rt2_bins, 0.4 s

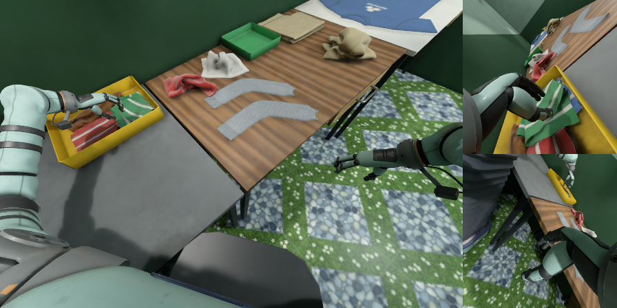R 426 -240 842, 0 -1 -100, 15 99 -1, 61, tips 13 3 105, 18 77 106, 4 77 105. L 481 543 861, 23 -13 -97, -86 45 -26, 27, tips 13 -19 105, 17 -59 105, 4 -59 106. Base. Head 14 49. Camera 168 20 1287, 48 16 -86, 24 -97 -5

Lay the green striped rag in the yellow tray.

0 128 128 128 128 128 128 61 128 128 128 128 128 128 128 128 128 131 120 115 124 121 108 172 128 128 128 128 128 128 128 128 128 128 128 128 128 128
